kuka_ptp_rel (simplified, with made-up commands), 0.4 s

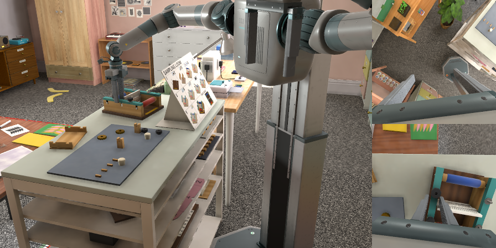R joints 39 87 -64 84 -90 65 50, 419 -717 88, 0 0 -100, -80 -60 0, 34. L joints 120 76 -81 123 -61 116 -125, 384 418 496, 0 0 -100, 0 -100 0, 128. Torso joints 854. Base. Camera 923 1087 698, -41 -83 -38, -89 45 -2

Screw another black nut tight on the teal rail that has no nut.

R: PTP_REL {A1 1.19, A2 1.58, A3 1.18, A4 1.83, A5 0.34, A6 2.42, A7 0.50}
L: PTP_REL {A1 0.01, A2 0.05, A3 0.01, A4 0.02, A5 0.00, A6 0.01, A7 -0.02}
